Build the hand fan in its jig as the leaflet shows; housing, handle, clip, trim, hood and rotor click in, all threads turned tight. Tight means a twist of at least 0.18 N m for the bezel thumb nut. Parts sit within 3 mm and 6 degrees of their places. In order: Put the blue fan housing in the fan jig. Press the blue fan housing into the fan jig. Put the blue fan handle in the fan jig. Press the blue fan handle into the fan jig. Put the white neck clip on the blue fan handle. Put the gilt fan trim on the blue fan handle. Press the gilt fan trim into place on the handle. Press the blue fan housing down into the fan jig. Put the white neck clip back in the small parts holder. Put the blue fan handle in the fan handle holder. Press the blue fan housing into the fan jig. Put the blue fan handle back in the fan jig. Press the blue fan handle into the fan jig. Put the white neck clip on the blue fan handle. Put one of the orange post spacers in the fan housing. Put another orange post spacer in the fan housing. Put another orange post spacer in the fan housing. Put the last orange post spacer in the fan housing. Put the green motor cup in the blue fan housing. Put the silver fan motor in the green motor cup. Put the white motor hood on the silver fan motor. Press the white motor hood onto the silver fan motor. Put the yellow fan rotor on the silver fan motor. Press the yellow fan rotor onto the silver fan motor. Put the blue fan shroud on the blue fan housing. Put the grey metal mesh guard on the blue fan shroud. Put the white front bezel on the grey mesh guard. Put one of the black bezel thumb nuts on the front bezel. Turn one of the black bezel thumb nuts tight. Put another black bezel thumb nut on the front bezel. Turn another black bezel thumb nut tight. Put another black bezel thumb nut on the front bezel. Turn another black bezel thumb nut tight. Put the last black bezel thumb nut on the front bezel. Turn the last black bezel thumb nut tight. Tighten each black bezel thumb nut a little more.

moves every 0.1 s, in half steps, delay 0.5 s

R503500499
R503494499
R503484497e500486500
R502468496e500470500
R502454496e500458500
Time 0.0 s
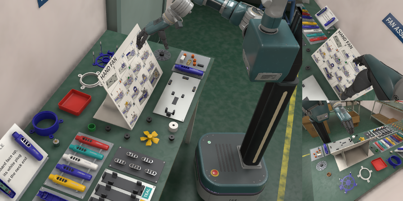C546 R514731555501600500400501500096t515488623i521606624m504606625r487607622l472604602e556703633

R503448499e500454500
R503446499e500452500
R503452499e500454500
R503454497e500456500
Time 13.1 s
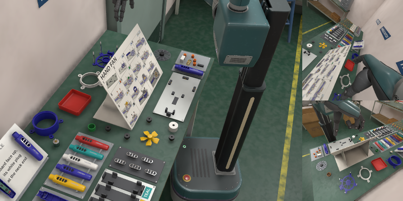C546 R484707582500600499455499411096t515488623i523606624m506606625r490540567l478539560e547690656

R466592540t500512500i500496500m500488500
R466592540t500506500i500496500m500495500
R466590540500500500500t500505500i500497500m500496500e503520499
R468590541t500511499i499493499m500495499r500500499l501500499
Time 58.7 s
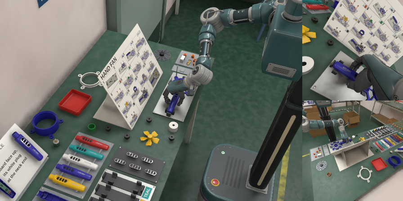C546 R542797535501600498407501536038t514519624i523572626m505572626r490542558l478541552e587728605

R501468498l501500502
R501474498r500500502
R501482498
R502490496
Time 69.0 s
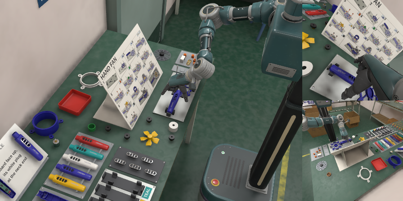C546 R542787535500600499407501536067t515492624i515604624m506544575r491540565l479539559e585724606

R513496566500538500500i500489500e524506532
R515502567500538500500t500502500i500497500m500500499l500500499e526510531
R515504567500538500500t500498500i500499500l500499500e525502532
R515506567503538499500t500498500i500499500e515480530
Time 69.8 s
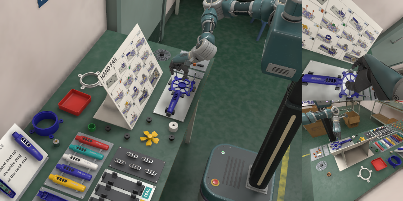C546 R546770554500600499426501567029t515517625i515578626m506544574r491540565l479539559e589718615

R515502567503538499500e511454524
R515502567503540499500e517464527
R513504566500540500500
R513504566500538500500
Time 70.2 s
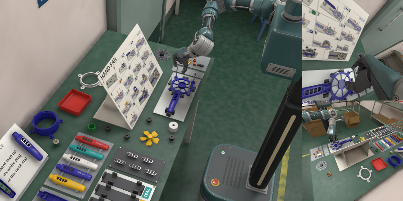C546 R549771568500600499447501585027t515518624i515575625m506544574r490540566l479539559e592712622

R515504567500538500500
R515504567500538500500
R515504567502538501500e533500525
R516504565503538499500e531496524
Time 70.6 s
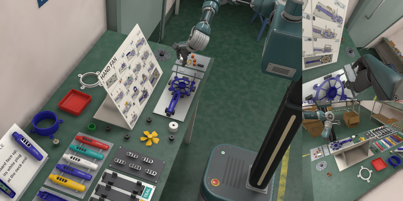C546 R552772583500600500472500596026t515519624i515575625m506544574r490540566l478539560e594703628

R514504565500538500500e532498522
R513508566500538500500e533502520
R513522566500536500500
R514536560502534501500
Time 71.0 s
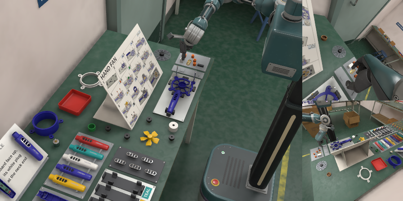C546 R555773597500600499500501600026t515519624i515575625m506544574r490540566l478539560e602704634

R512550540500524500500
R505552519500514500500
R502540505
R500524500
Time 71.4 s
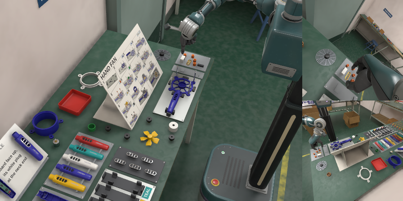C546 R558775612500600500527500596026t515519624i515575625m506544574r490540566l478539560e609704638

R501512498
hold
hold
hold
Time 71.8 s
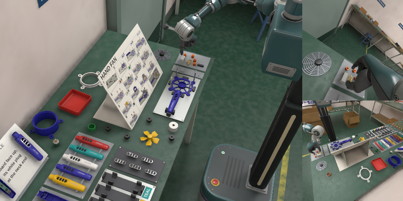C546 R560785619500600500541500591026t515519624i515575625m506544574r490540566l478539560e612708639

hold
R503518497
R504538495e492512492
R504544495
R501534498
R503524499
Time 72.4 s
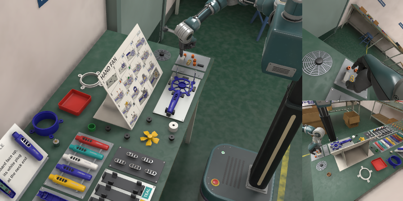C546 R560787619500600500541500591026t515519624i515575625m506544574r490540566l478539560e612710639

R501516498
hold
hold
hold
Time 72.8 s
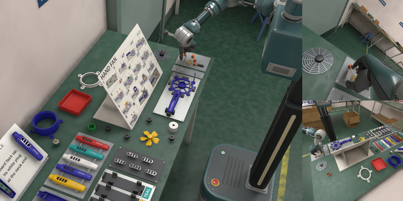C546 R560793619500600500541500591026t515519624i515575625m506544574r490540566l478539560e611712638

hold
hold
Rt500505500i500496500
hold
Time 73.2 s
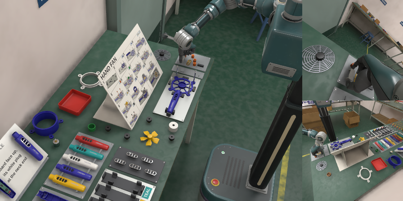C546 R560797619500600500541500591026t515519624i515575625m506544574r490540566l478539560e611714637

Ri500496500
Rt500504500i500496500
Rt500501500i500499500
Rt500506499i500494499m500500499r500501499l501500499
Rt501513497i501487497m500500497r500500497l501500497
Rt502516496i502484496
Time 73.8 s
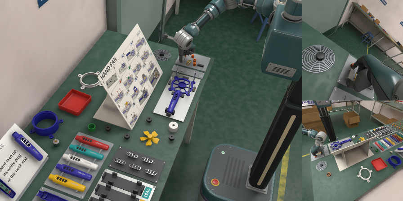C546 R560797619500600500541500591020t515523624i515572625m506544574r490540566l478539560e611714637

R503490497m500500497r500500497l501500497
R503472497t501517496i502483496m500500497r500500497l501501497
R501444498m500500497r500500497
R500418496m500500497r500500497l500500498
R497408486501492498500m500500497r500501497l500500498e500458511
R496416468501480498500e493458506
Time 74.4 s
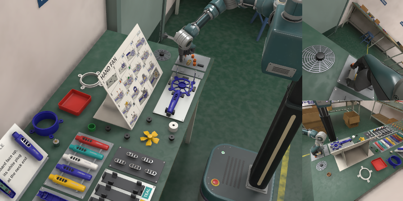C546 R560797619500600500541500591018t515525624i515570625m506544572r490540563l479539557e611714637

R494438452500468500500m500500497r500501498l500501498
R494466441500462500500
R492484440500462500500
R491490440500462500500m500501498r500501499l500501499
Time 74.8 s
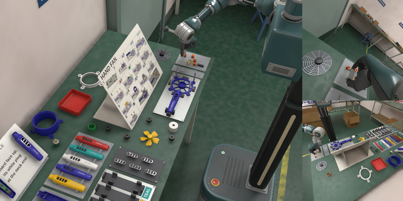C546 R560784619500600500541500591017t515525624i515570625m506544568r490540560l479540554e612710639

R491490440500460500500
R492490440500460500500e476490485
R492490440500460500500r499501499e476488485
R494490441500460500500e478488486
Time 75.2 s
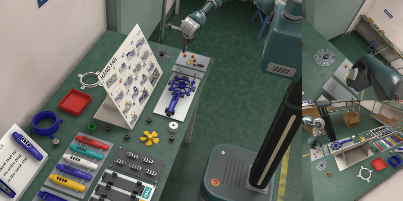C546 R559774609500600500519500598017t515525624i515570625m506544565r490541557l479541552e610703639

R492490440500460500500
R492492442500462500500
R492490442500462500500
R492490440500460500500
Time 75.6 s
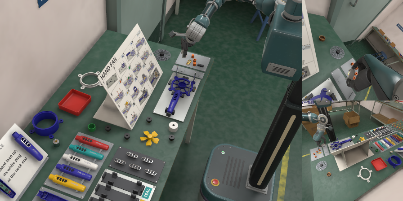C546 R556772597500600500491500600018t515525624i515570625m506545563r490542557l478541551e605702636

R492490440500460500500
R492490440498462499500e479488483
R494490441498462499500e479484483
R492490440499460502500e481488483
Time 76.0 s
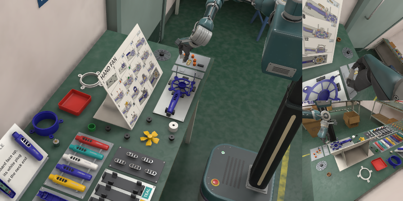C546 R554770586500600500463500593018t515525624i515570625m506545563r490542556l478541551e600701633

R492490440499460502500e482492481
R492490440500460500500e482490481
R492496440500460500500e482490481
R492504442500462500500e482492481
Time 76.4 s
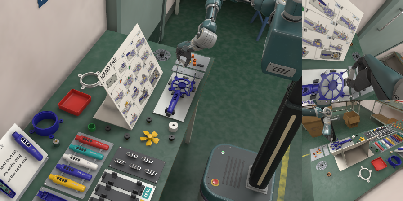C546 R553768574501600499439501579018t515525624i515570625m506545563r490542556l478541551e595699629

R494530448500466500500
R496566459498474499500
R500586474498482499500
R500580489e500546489
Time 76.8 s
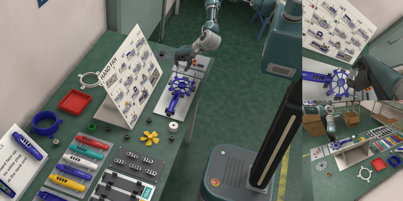C546 R551766562501600500419501558018t515525624i515570625m506545563r490542556l478541551e591697625

R502558496e499530491
R501536498
R501518498
hold
